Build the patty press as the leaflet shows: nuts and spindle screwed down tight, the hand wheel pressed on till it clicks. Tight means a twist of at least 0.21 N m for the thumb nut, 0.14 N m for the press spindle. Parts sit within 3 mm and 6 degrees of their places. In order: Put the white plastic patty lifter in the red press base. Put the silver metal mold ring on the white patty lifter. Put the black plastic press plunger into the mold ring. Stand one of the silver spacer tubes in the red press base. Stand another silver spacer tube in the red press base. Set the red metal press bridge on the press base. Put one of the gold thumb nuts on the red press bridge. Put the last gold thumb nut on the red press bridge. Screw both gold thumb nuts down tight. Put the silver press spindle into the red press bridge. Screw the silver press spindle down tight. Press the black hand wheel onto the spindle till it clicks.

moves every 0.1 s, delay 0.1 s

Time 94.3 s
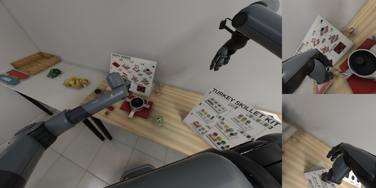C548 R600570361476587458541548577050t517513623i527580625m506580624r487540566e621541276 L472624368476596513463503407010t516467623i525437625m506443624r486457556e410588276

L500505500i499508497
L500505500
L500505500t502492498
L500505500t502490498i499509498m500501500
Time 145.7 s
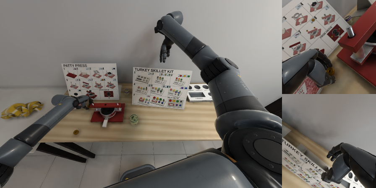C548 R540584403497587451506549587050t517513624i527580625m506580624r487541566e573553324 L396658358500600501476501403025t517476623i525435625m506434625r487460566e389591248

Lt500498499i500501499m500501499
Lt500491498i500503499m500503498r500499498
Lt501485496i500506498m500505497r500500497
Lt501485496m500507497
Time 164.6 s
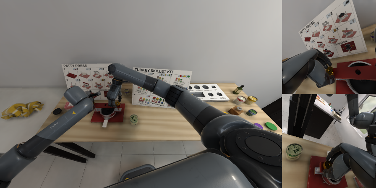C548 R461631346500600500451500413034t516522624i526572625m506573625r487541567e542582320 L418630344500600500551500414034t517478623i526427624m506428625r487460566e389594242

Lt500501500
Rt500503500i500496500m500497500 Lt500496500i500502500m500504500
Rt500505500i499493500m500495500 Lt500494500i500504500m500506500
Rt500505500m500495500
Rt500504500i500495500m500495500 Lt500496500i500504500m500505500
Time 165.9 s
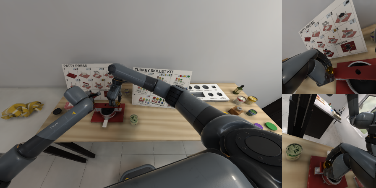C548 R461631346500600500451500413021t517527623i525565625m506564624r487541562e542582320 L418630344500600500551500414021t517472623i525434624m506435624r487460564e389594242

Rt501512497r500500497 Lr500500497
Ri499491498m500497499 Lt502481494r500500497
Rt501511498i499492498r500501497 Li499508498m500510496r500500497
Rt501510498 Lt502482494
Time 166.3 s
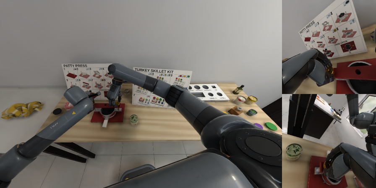C548 R461631346500600500451500413022t517526623i525565625m506564624r487541559e542582320 L418630344500600500551500414021t517472623i525434624m506435625r487460560e389594242

Rm500498499 Lt502483495r500499498
Rt501509498i499493498r500501499 Lr500499498
R500500500500503500500 L500500500500503500500
R500500500500517500500t500508498 L501500500500518500500
R500500500500533500500e534513496 L501499500500533500500i499507498m500509497r500499499
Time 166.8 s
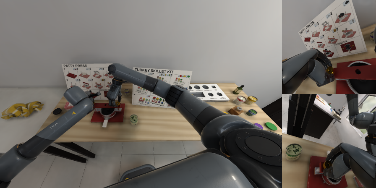C548 R461631346500600500446500416022t517526623i525565625m506565624r486542557e545584320 L418630344499600500546500411021t517472623i525434624m506435624r487459557e388593241

R500500499500540500500m500498500 L501499500501540500500
R501500499500541501500t502510498 L502499500501541500500t501481494i499508498m500510496r500498499
R501500499500541501500t502512497i499492498m500497499 L502499500501541500500
R500500499500541501500t503514497 L501499500501541500500
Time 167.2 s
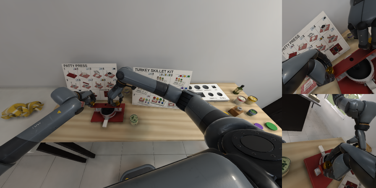C548 R461630346501600500412501453022t515526623i525565625m506565624r486542556e558588317 L418630344499600500496500400021t517472623i525434624m506435625r486458556e383585237

R500500499500541501500m500496499 L501499500500541500500
R500500499500541501500 L501499500500541500500
R499500499499541501500t503513497 L501499500501541500500
R499500499499542500500 L501499499501542500500
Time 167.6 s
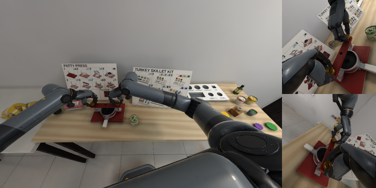C548 R461630346500600500401500514022t515527623i525565625m506565624r486542556e567595311 L418630344499600500438500421021t517472623i525434624m506435624r486457556e380576241

R499500499500542500500t503511498m500497499 L502500499500542500500
R499500500500541500500t503510498i499493498 L502500500500542500500
R499500500500541500500t503509498m500498499 L502500499500542501500t501482495m500509497
R499500500500542500500i500494498 L502500499499542501500
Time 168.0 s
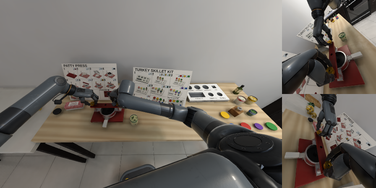C548 R461630346499600499428500570022t515526624i525565625m506565625r486542556e564604305 L417630344500600501404501473021t517473623i525434624m506436624r486457556e384577253

R500500500500542499500m500499499 L502501499499542501500
R500500500500539499500t504509498 L502501499499539501500
R499500500500524499500t504511497m500498499 L502501499499525501500
R499500500500509499500t504513497i499493498m500497499 Lt501483495i500506498m500507497
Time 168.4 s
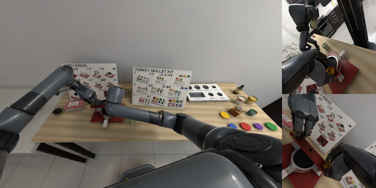C548 R461631346499600500486500599022t516526623i525564625m506565624r486542556e549610299 L417630345501600501407501537021t517473623i525434624m506436625r486457556e395575270

Rt503515497i499492498m500496499
Rt503516496m500495499 L502501498i500505499
hold
Rt503512497i499494498m500497499 Lt500486497i500504499m500505498
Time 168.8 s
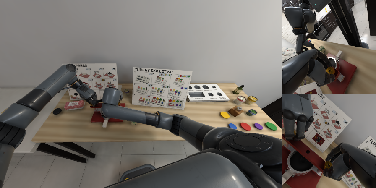C548 R461631346499600500490500599022t516526623i525564625m506564624r486542556e548610299 L417630345501600501408500540022t517474624i525434624m506436624r486457556e395575271

Rt501504499i500498499m500499499 Lt500495499i500502499m500502499
Rt500499500i500501500m500501500 L501501498t500501500i500499500m500499500
Rt500499500i500501500m500502500 Lt500501500m500498500
R500500499500496499500t500499500i500502500m500502500 L500501499499497500500t500501500i500498500m500498500
R500500499500482499500t500498500i500503500m500503500 L499501499499483500500t500501500i500497500m500497500
R501500499500467499500t500496500i500504500m500504500 L499500499499467500500t500502500i500496500m500497500e479503472
R502500499500460500500 L500499498499460500500i500498500
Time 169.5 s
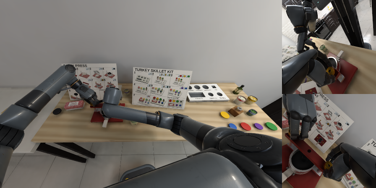C548 R461631346500600500478500598027t516523624i525567625m506567624r486542556e550609300 L417630344500600500405500530027t518477624i525432624m506434624r486457556e393576268

R502500498500458500500i500503500 L500499498499458500500m500497500r500501502
R501500499500458500500t501501500i500503500m500501500r500499505 L500499499500458500500m500497500r500502506
R501500500500458500500m500501500 L500500499500458499500i500499501m500497500r500503506
R501500501500458500500r500500506 L500500500500458499500t499500500r500502507
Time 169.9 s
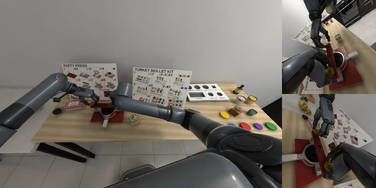C548 R461631346500600500420500560033t516521624i526571625m506571624r487542559e565602306 L417630344499600500408499461032t517478624i526430624m506430624r487458560e382577249

R501500501499459500500r500499505 L500500500500459500500r500501505
R501500500499459500500r500499505 L501500499500459500500i500499500r500500504
R502500501500458500500 L501500499500459499500
R502500501500458500500 L501500500500459499500
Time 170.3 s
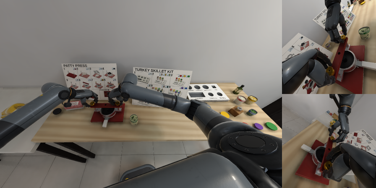C548 R461631346501600500400501502033t517522624i526572625m506571624r487541566e566592313 L418630344500600499448499415033t517478624i526429625m506428625r487460566e379576238

R501499501499458500500 L501501501500458499500
R500499501499459500500 L501501501500458500500
R500500501500459500500 L500501501500459500500
R500500501500458499500 L500501501500458500500
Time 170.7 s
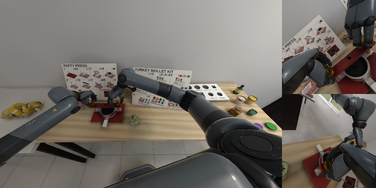C548 R461630346500600500414500450033t517522624i526572625m506571624r487541566e558587318 L418630344501600499501499400033t517478624i526428625m506428625r487460566e381582237

R500499501499461499500 L500501501499461501500
R500499500499476499500 L500500500500476501500
L499500500500491501500
L500500499
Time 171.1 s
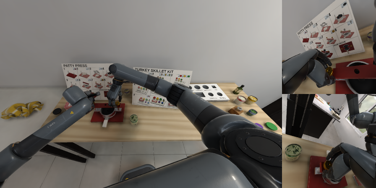C548 R461630346500600500450499413033t517522624i526572625m506571624r487541566e544580321 L418630345501600500550500413033t517478624i526428625m506428625r487460566e388591242

R501499499500500500500
hold
Rt500503500i500496500m500498500 Lt500496500i500503500m500503500
Rt500505500i499494500m500495500 Lt500494500i500505500m500505500
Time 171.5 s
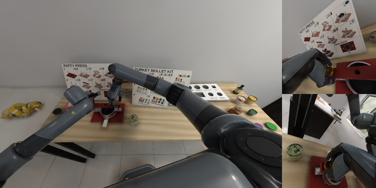C548 R461630346500600500451500413033t517522624i526572625m506571624r487541566e543580321 L418630345500600500551500414033t517478624i526428625m506429625r487460566e388592243

Rt500505500 Li499505500m500505500
R500500500t500504500i500495500m500495500 Lt500495500i500505500m500505500
Rt500501500i500498500m500501500 Lt501493498i500503499m500503499
Rt501511497i499493498m500496498r500500499 Lt502483495i499508498m500507497r500500497
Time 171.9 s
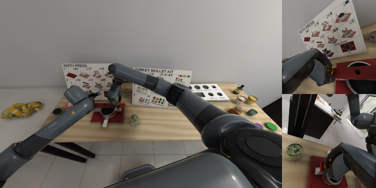C548 R461630346500600500451500413025t517526624i525566625m506567625r487541566e543580321 L418630345500600500551500414023t517473624i525434625m506433625r487460566e388592243

Rt502521493i499489496m500491496r500500497 Lt502477492i499510496m500510495
Rt502518495i499491497m500492497 Lt502480493i499509497m500509496r500500497
Rt502515496i499491498r500500497 Lt502480493i499510497m500510496r500500497
R500500499500503500500r500500497 L500499500500503500500t502480494r500500497
R500500499501517500500 L500499500500517500500t502478493i499511497m500511496r500500497
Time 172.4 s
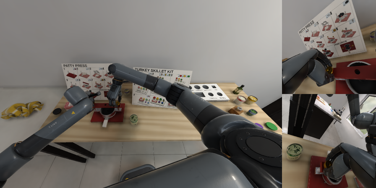C548 R461630346500600500451500413021t516528623i525566625m506566624r487541563e544581321 L418630345500600500551500414021t517472623i525434624m506434624r487460562e388591243

R500500499500533500500m500493498r500500497 L500498500501533500500r500500497e483479484
R500500499500540501500t502516496i499490497 L500498499501540500500t502479494i499510498m500510497
R499500499500542501500t502517495r500501497 L500498499501542500500t502480494i499509498r500499498
R499500500500542501500 L500498500501542500500t502481495m500510497r500499498
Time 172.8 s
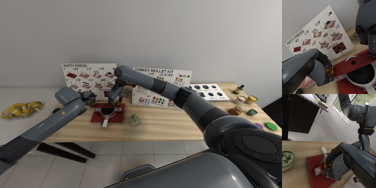C548 R461631346500600500420500440021t517527623i525565625m506565624r487541560e555585319 L418630344500600499512499401021t516471623i525434624m506434624r487460559e382585238

R499500500500541501500 L500498500501541500500t502483495i499509497m500509496
R499500500500541500500t502516496i499491498m500494498r500501498 L499499500501541500500t502485496i499507498m500508497r500499499
R499500500499541500500 L499499500501541500500t502487496m500507497
R499500500500541501500 L499499500501541500500t502487497i500506499r500499499
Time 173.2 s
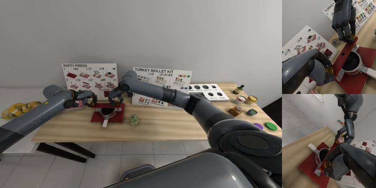C548 R461631346501600500400501506021t516527623i525565625m506565624r487542557e567593313 L417631344500600500445500417021t517472623i525434625m506434624r487458557e379573241

R499500500500542501500t502514496i499492497m500495498 L500499500500541500500t501488497m500506498
R499500500500542500500i499493498 L500499500500542501500t501487497
R499500500500542500500t502513497i500494498m500496499 L500500500500542501500
R499500501500542500500 L500500500500542500500
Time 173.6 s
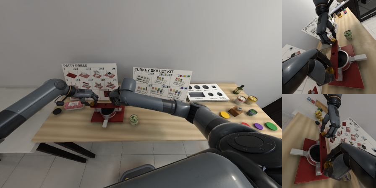C548 R461631346500600500418500558022t516527623i525565625m506565624r486542556e566600307 L417630344500600500409500458022t517472624i525434625m506434625r486458556e382574250

R499500501500542500500t502515496i499493498m500495498 L500500500500542500500t500488497i500506498m500505498
R499500501500541499500 L500501500500542501500t500489497i500505498
R499500501500539499500 L501501500499539501500
R499500501500525499500t503514496 L501501500499525501500
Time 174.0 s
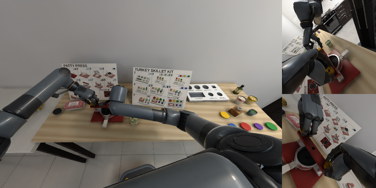C548 R461631346499600500468500595022t516526623i525565625m506565624r486542556e554607302 L417630344501600501402501519022t517472624i525434625m506434625r486458556e391575265

Lt500486497i500506499m500506498
L501500499t500484495i499508498m500507497
Rt504517496 Lt500483495
Rt503513497i500495498 Lt500487497i500506499m500505498
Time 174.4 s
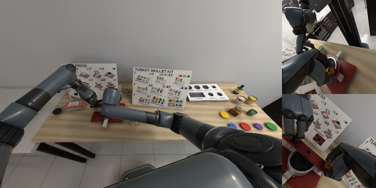C548 R461631346499600500489500599022t515526623i525564625m506565624r486542556e548608301 L417630344501600501408501540021t517472624i525434624m506434624r486458556e395574271

Rt501504499i500498499m500499499 Lt500496499i500502499m500502499
Rt500499500i500501500m500501500 Lt500501500i500499500m500499500
Rt500499500i500501500m500501500 Lt500501500i500498500m500498500
R500500500500497499500t500499500i500502500m500502500 L501501500499497501500t500502500i500498500m500498500
R501500500500482499500t500498500i500503500m500503500 L500501499499483501500t500502500i500497500m500497500
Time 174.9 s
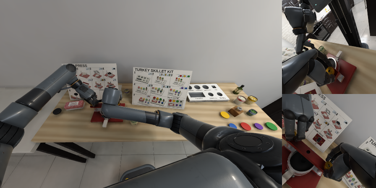C548 R460631346500600500489500599025t515524623i525565624m506566624r486542556e548608301 L417630344501600500408500540025t517475624i525433625m506433624r486458556e395574271

R501500499500467500500t500497500i500504500m500504500e530492509 L500500499500467500500t500503500i500496500m500496500e479502471
R502500499500460500500t500497500 L500499499500460500500t500503500m500497500
R502500498500458500500m500501500 L500498498499458499500t500502500r500501504
R501500499500458500500t501500500i500503500m500501500r500499504 L500499499500458499500r500501505
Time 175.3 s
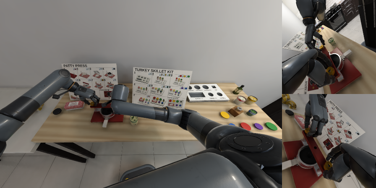C548 R461631346500600500437500578033t515521623i526569624m506570624r486542556e562604305 L417630344500600499401500484033t517478624i526429625m506429624r487458557e385575257

R501500500500458500500t501501500r500499505 L500500500500458499500r500501505
R501500500499458500500t501501500r500500506 L500500499500458499500r500501506
R501501501499459500500t501501500r500499506 L500500499500459500500r500501505
R501500501500459500500r500499505 L500501499500459500500r500501504
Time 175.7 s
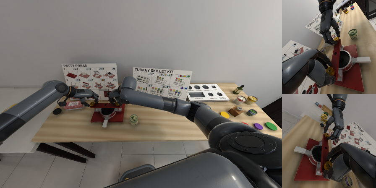C548 R461631346500600500406500533033t516522623i526572624m506571624r487542562e568597309 L417630344500600499424499435033t517478624i526429625m506429624r487459564e380574246

R501500501500459500500 L501500500500459499500
R501500501499458500500 L501500500500459499500r500500501
R501499500499458500500r500500501 L501501500500458499500
R500499501500458500500 L501501501500458500500
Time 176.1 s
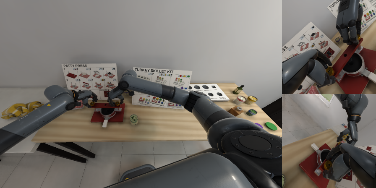C548 R461631346500600500404500472033t516522623i526572624m506571624r487540566e565588317 L418630344500600499477499403033t517478624i526429625m506429624r487460566e379575238

R500500501500458499500 L500500501500458500500
R500500501499458499500 L499500501500458500500
R500499500499461499500 L499501501500461501500e516521518
R500499499500476500500 L500501501500475501500
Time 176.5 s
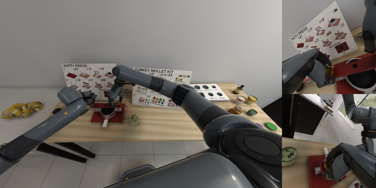C548 R461631346500600500439500421033t516522623i526572624m506571624r487540567e550581321 L418630345501600500538499408033t517478624i526429625m506429624r487460567e384586240

R500499499500491500500
hold
hold
hold
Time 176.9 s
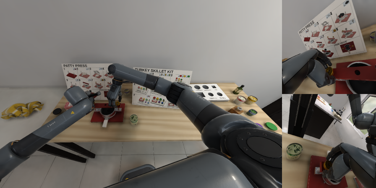C548 R461631346500600500452500412033t516522623i526572624m506571624r487540567e543579322 L418630345500600500551500414033t517478624i526429625m506429624r487460567e386589243

hold
hold
L500500500
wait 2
Rt500505500i500496500m500496500 Lt500494500i500505500m500505500
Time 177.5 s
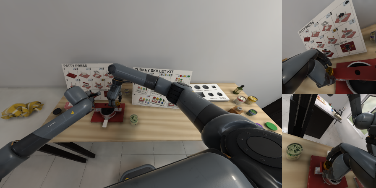C548 R461631346500600500452500413033t516522623i526572624m506571624r487540567e543579322 L418630345500600500551500414033t517478624i526429625m506429624r487460567e386589244

hold
Ri500496500 Li500505500m500505500
Rt500499500i500496500m500496500 Lt500495499m500502500
R500500500t501505499i500498500m500499500 Lt501483495i499507498m500507497r500500498
Rt502518495i499493498m500493498r500500498 Lt503473490i499512496m500512495r500500497
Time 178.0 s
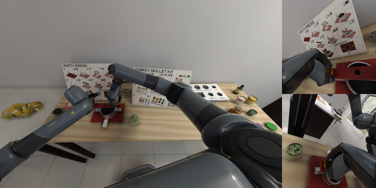C548 R461631346500600500452500413026t516525624i525568625m506567624r487540567e543579322 L418630345500600500551500414024t517474624i525434625m506433625r487460567e386589243

Rt503530490i499487496m500489495r500500497
Rt503530488i499486495m500487494 Lt502476491i499512496m500513495r500500497
R500500500500503500500t504529490i499485496m500486495r500500497 L499499500500503500500t502477493i499511497m500512496r500500497
R500500499500518500500t504527491m500487496r500500497 L499499500500517500500t502478493i499510497
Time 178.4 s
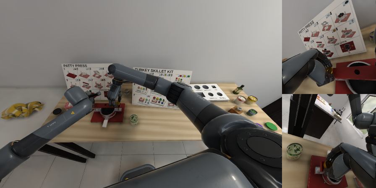C548 R461631346500600500452500413021t516529623i525567624m506566624r487540564e543579322 L418631345500600500551500414021t517472623i525435624m506433624r487460563e386589243

R500500499500533500500t504525491i499486496 L500499500500533500500t502479493m500511496r500500497
R500500498500540500500t504523492i499488496m500490496r500500497 L500499499501540501500t501480494i499508498m500509497
R500500498500542500500t503520494i499490497m500491496 L500499499501541500500t501482495i499507498r500499497
R499500499500542501500t503517495i499492498m500493497r500501497 L500498499501542500500t501483495m500508497
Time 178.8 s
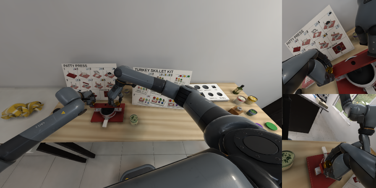C548 R461631346501600500415501447021t516528623i525566624m506565624r487541560e559585319 L418631344500600499504499400021t518472623i525435624m506434624r487460559e380580238

R499500499500541501500t503516496 L499498500501542500500t501484496i500506498r500499498
R499500498500541501500t503516496i499493498m500494498r500501498 L499499500501541500500t500485496r500499499
R499500498500541501500t503515496r500501498 L499499500501541500500r500499499
R499500499500541501500 L499499501501541500500r500499499
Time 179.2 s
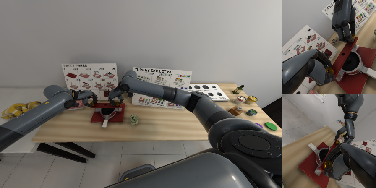C548 R461631346501600500400501499022t516527623i525566624m506565624r487542558e567589315 L418631344500600499452499413021t518472623i525435624m506434624r487458557e378573239

R498500499500542501500r500501499 L499499501501542500500t500484495
R498500499500542501500 L499499501500542500500
R498500499500541500500t502517495i499492498m500493497 L499499501500542500500t500483495i499507498
R498500500500541500500 L500500501500542500500t500482495m500509497
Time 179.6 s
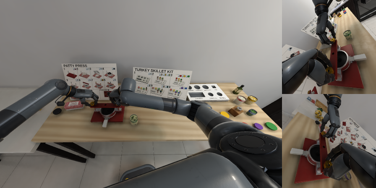C548 R461631346500600500418500558022t516527623i525567624m506566624r486543556e567598309 L417631344499600500409499458021t518472623i525435624m506434624r486457556e381573250

R498500500500542500500 L500500502500542500500t500481494i499508498
R498500501501542500500 L501500502500542500500
R498500501501539500500t504518495i499491498m500492497 L501500502500539500500m500510496
R499500501500524499500 L501500501500525500500
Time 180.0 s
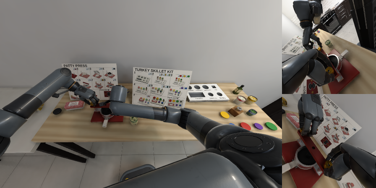C548 R461631346499600500475500597022t515527623i525566624m506566624r486543556e552606303 L417631344500600500404500526021t518472623i525435624m506434624r486457556e393574270

R499500501500508499500 L502500501
Ri499492498 L502500501
hold
Rt502513497i500494498m500495498 Lt500486496i500506498m500507497
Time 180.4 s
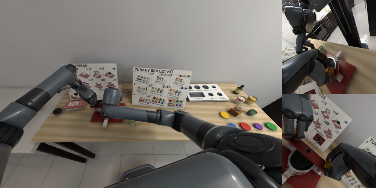C548 R461631346500600500489500599022t516527623i525566625m506565624r486543556e550607303 L417630344500600500408500540021t518472623i525435624m506434624r486457556e394573271

Rt501504499i500498499m500498499 L502500501500501500500t500495499i500502499m500502499
R499500501500501500500t500499500i500501500m500501500 Lt500501500i500499500m500499500
Rt500499500i500501500m500501500 Lt500501500i500499500m500499500
R499500500500497499500t500499500i500502500m500502500 L501500501500497500500t499501500i500498500m500498500e497497498
R500500500500482499500t500499500i500503500m500502500 L501500501500482500500t499502500i500498500m500497500e488499486
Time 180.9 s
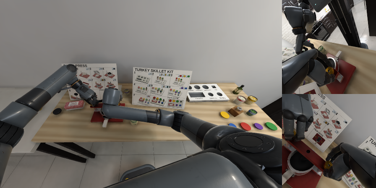C548 R461631346499600500489500599026t516525624i525567625m506567624r486543556e550607303 L417630344500600500408500540025t518475624i525434624m506433624r486457556e394573271

R501500500500466499500t501497500i500504500m500504500 L501500500500467500500t499502500i500497500m500497500
R501500499500460500500m500503500 L501499498500460499500
R501500498500458500500m500501500e532485511 L500498498500459499500m500499500r500500501
R501499499500458500500m500501500r500499503 L500499499500459499500m500499500
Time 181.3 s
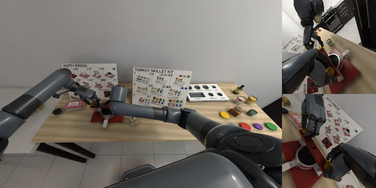C548 R460631346500600500444500583032t516522624i526571625m506571624r486543556e562602306 L417631344499600500400499492030t517477624i526431624m506430624r486457556e385574257

R501499500500458500500r500498506 L500500500500458499500i500499500r500501503e482493466
R501500500500458500500r500497507 L500500500500458499500t500501500r500502506
R502500501500458500500r500499506 L501500500500459499500r500502507
R501500501499459501500r500500504 L501500499500459499500i500499500
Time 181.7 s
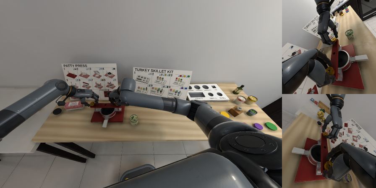C548 R461631346501600501408501540033t517522624i526571625m506571624r487541562e568595311 L417631344499600499419499441031t517477624i526430624m506429624r487459560e380572246

R501499501499459500500r500500503 L501500500500459499500r500500504
R501499501500458500500 L502500500500459499500
R500499501500458500500 L501500500500458500500
R500500501499458500500 L500501501500458500500
